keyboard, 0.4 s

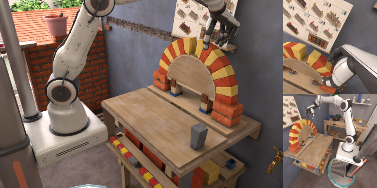R 338 285 1053, -8 97 22, 82 -6 57, 68, tips 22 22 177, 33 111 178, 9 111 178, -14 58 92, -31 57 83. Base. Camera 709, 0 46 89, 100 1 0

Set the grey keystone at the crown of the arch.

> a20 f47 s79 k3 l1 ring 0 -1 0 little 1 -1 2
